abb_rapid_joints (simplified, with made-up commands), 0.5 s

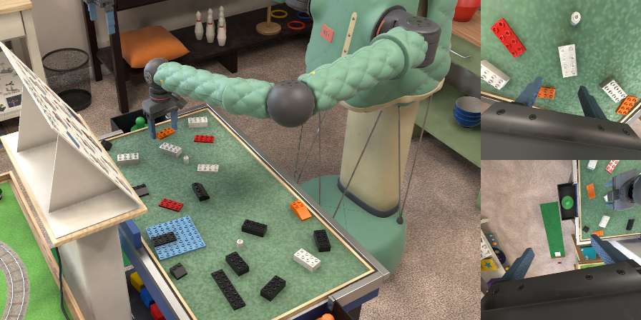R joints 105 59 -86 97 -80 105 -140, 774 -411 369, 0 0 -100, 0 100 0, 110. L joints 93 11 -102 94 92 -79 -4, 718 -176 74, 0 1 -100, 100 6 0, 70. Torso joints 555. Base. Camera 1488 1254 1198, -48 -63 -61, -80 60 1
T_ROB_R: MoveAbsJ [104.8,58.8,-85.9,97.2,-80.5,105.3,-140.1], v10, fine, tool0;
T_ROB_R: g_MoveTo 110.0;
T_ROB_L: MoveAbsJ [93.3,10.7,-102.0,93.9,91.8,-78.5,-3.9], v10, fine, tool0;
T_ROB_L: g_MoveTo 70.4;
Set_torso [554.7];
Set_base [0.0,0.0,0.0];

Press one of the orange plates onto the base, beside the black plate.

T_ROB_R: MoveAbsJ [104.5,58.9,-86.1,97.5,-80.7,105.0,-140.0], v10, fine, tool0;
T_ROB_L: MoveAbsJ [91.5,5.6,-102.1,92.9,90.3,-77.6,4.4], v150, fine, tool0;
Set_torso [560.8];
Set_base [0.2,-0.2,0.0];
